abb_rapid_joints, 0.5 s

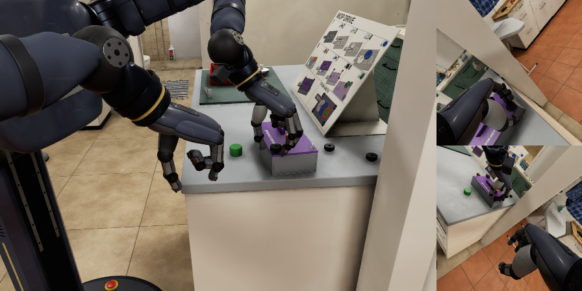R joints 100 54 -96 127 77 -55 32, 452 -107 1007, 0 0 -100, 69 72 0, 27, tips 15 17 124, 15 75 125, 6 43 74, -10 41 66, -21 39 59. L joints 115 38 -125 120 57 -62 96, 518 140 951, -1 0 -100, -100 -4 1, 32, tips 14 -23 125, 24 -71 125, 6 -70 125, -10 -40 65, -22 -40 58. Torso joints 674. Base. Camera 655 -510 1286, -34 83 -45, 93 35 -4
T_ROB_R: MoveAbsJ [100.2,54.3,-96.2,126.8,77.3,-55.4,32.1], vmax, fine, tool0;
T_ROB_R: g_MoveTo 26.8;
T_ROB_R: Set_thumb [15.3,17.5,124.4];
T_ROB_R: Set_index [15.2,75.4,125.2];
T_ROB_R: Set_middle [6.5,43.1,73.7];
T_ROB_R: Set_ring [-9.8,40.6,65.6];
T_ROB_R: Set_little [-21.5,39.3,59.4];
T_ROB_L: MoveAbsJ [115.2,37.9,-125.2,120.3,57.4,-62.0,96.1], vmax, fine, tool0;
T_ROB_L: g_MoveTo 32.1;
T_ROB_L: Set_thumb [14.4,-23.3,124.6];
T_ROB_L: Set_index [23.6,-70.6,125.4];
T_ROB_L: Set_middle [6.1,-70.1,125.1];
T_ROB_L: Set_ring [-10.1,-39.5,64.6];
T_ROB_L: Set_little [-21.9,-39.9,58.0];
Set_torso [674.1];
Set_base [0.0,0.0,0.0];

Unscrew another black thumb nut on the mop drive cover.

T_ROB_R: MoveAbsJ [100.4,54.1,-96.1,126.8,77.4,-55.6,32.1], vmax, fine, tool0;
T_ROB_R: g_MoveTo 26.6;
T_ROB_R: Set_thumb [15.2,17.6,124.4];
T_ROB_R: Set_index [15.2,75.2,125.2];
T_ROB_R: Set_middle [6.5,43.4,73.5];
T_ROB_R: Set_little [-21.1,38.5,58.9];
T_ROB_L: MoveAbsJ [118.8,45.8,-131.7,114.0,80.7,-30.3,31.7], vmax, fine, tool0;
T_ROB_L: Set_thumb [14.6,-23.4,124.6];
T_ROB_L: Set_index [24.4,-70.6,125.2];
T_ROB_L: Set_middle [6.1,-70.2,125.1];
T_ROB_L: Set_ring [-10.1,-40.2,65.9];
T_ROB_L: Set_little [-21.3,-38.9,59.7];
Set_torso [672.6];
Set_base [-0.1,-0.1,0.0];
